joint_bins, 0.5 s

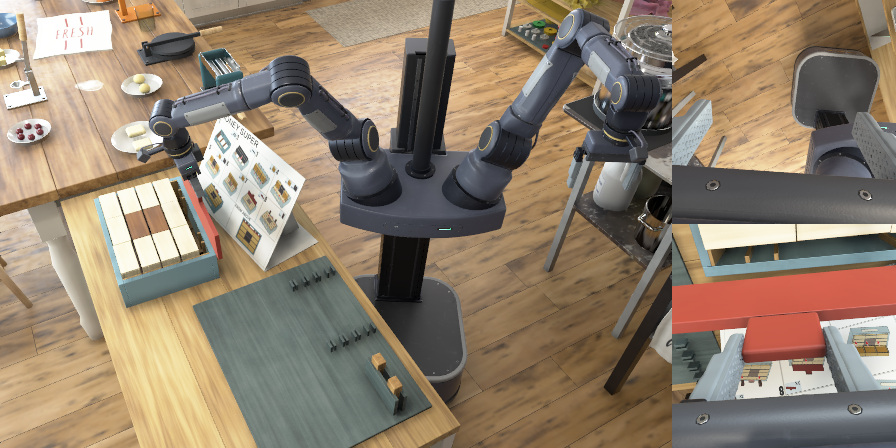R joints 18 28 -74 82 22 79 -26, 192 -608 260, -10 16 -98, -89 -46 1, 59. L joints 0 -1 0 84 -20 97 -2, 363 329 456, 0 0 -100, 0 -100 0, 110. Torso joints 574. Base. Camera 1408 -217 1314, -72 -1 -70, -4 100 2

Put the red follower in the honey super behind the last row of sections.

188 146 144 95 149 140 98 116 128 128 128 128 128 128 128 255 128 128 128 128
